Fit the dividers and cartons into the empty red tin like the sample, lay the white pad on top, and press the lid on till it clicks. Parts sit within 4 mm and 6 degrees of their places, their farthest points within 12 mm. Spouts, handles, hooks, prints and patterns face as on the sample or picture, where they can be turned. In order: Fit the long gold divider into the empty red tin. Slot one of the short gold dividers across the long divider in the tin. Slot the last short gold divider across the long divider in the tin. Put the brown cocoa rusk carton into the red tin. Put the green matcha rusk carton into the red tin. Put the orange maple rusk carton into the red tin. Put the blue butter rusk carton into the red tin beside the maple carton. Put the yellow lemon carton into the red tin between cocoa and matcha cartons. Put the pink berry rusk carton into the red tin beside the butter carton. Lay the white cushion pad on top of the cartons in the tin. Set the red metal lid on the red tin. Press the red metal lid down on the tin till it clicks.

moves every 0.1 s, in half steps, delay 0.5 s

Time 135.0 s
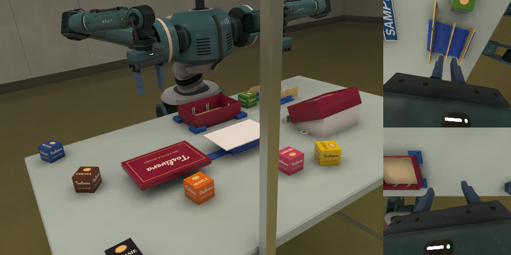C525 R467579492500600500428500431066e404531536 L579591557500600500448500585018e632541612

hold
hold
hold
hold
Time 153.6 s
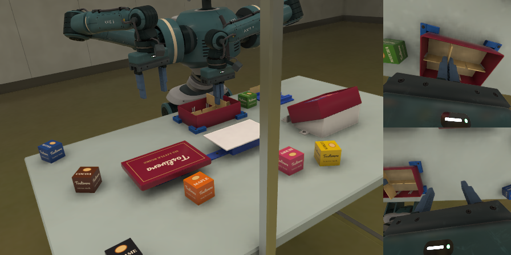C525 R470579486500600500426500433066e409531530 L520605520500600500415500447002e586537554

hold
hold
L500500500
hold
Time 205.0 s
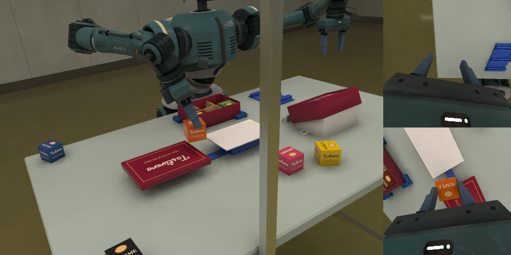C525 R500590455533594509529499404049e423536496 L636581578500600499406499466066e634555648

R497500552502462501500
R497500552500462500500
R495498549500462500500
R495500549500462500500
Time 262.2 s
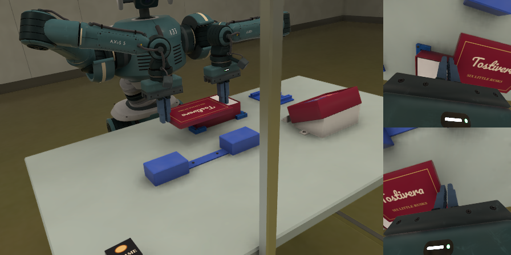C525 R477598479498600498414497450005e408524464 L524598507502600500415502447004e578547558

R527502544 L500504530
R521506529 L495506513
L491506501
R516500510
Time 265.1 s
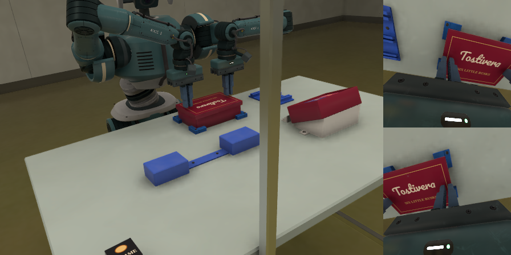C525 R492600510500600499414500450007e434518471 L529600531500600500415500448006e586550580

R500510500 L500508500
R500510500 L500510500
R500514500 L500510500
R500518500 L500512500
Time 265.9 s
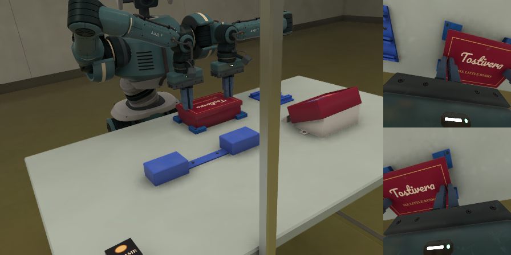C525 R492602510501600499414500450007e435519471 L529603531500600500415500448006e586551580

R501510498 L500504500
R501496498 L502492501
R497470497 L504466501
R491442495500502500540 L509438505500500500540
R473428486500502500540 L526426516498500499540
R458426474500500500540e428472499 L542428526500500500540
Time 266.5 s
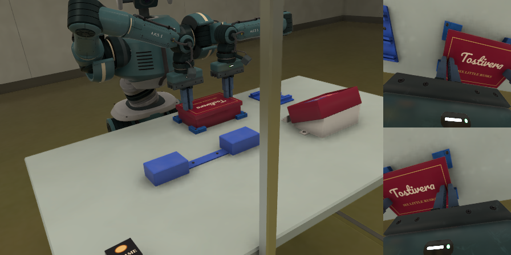C525 R492603510501600499414500450007e435520471 L529603531500600499415500448006e586551580

R453434472500500500540 L549438530500500500540
R454448475500500500540 L546448527500500500540
R461460478500500500540 L539460522500500500540
R471470481499500502532 L530470517501500498534
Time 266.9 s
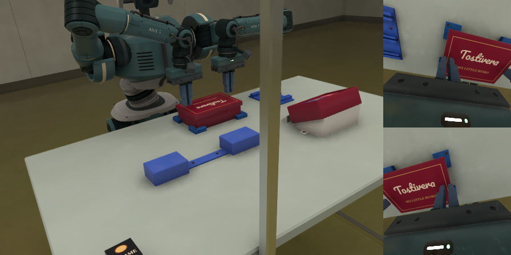C525 R491597509500600500413500450012e432518471 L530596532500600500415500448010e586548582

R481480489 L519480511
R488488493 L512488507
R495494496 L506496502
R498498499
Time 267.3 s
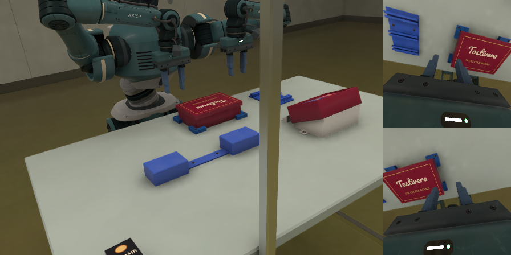C525 R482583504501600500413501450048e417514470 L539582538499600499415499448046e587545594

R500500500
L500500500
hold
hold
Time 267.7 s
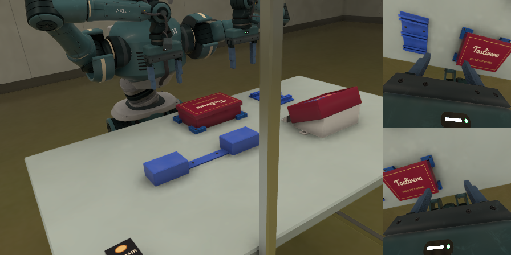C525 R477578501500600499413500450080e410514470 L544577540500600499414499448080e586545599

hold
hold
hold
hold
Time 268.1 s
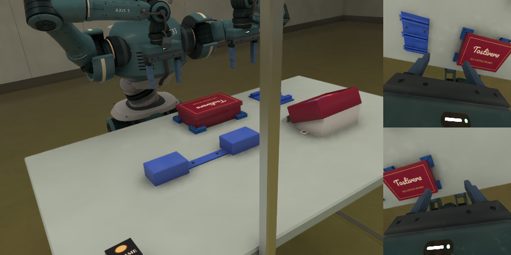C525 R477578501500600499413500450080e410514470 L544577540500600499415500448080e586545599

hold
hold
hold
hold
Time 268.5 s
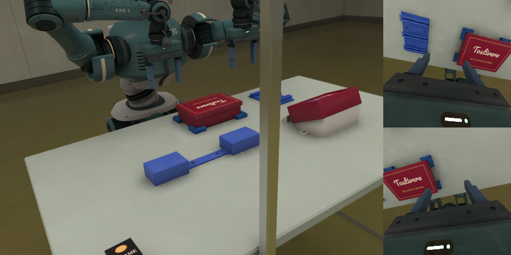C525 R477578501500600499413500450080e410514470 L544577540500600499415500448080e586545599

done
